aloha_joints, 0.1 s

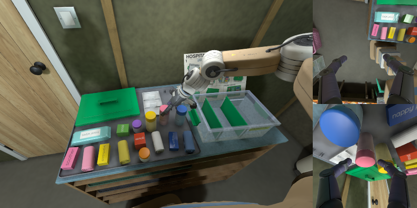R joints 96 40 -112 98 -44 -5 12, 493 -205 120, 34 33 -88, -70 72 0, 65, tips 0 -41 146, 0 40 147. L joints 155 32 -139 95 -82 49 -137, 368 350 384, 0 0 -100, 0 -100 0, 91, tips 0 54 146, 0 -53 147. Torso joints 528. Base. Head -18 46. Camera 97 -25 599, 66 -22 -72, -31 -95 0
[2.699, 0.550, -2.428, 1.657, -1.427, 0.860, -2.385, 0.72, 0.000, 0.054, 0.146, 0.000, -0.053, 0.147, 1.682, 0.705, -1.953, 1.706, -0.765, -0.080, 0.208, 0.51, 0.000, -0.041, 0.146, 0.000, 0.040, 0.147, 0.528, 0.000, 0.000, 0.000, -0.314, 0.801]

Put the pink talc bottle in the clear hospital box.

[2.699, 0.550, -2.428, 1.657, -1.427, 0.860, -2.385, 0.73, 0.000, 0.055, 0.146, 0.000, -0.054, 0.147, 1.673, 0.703, -1.954, 1.701, -0.757, -0.086, 0.203, 0.51, 0.000, -0.041, 0.146, 0.000, 0.041, 0.147, 0.528, 0.000, 0.000, 0.000, -0.314, 0.802]
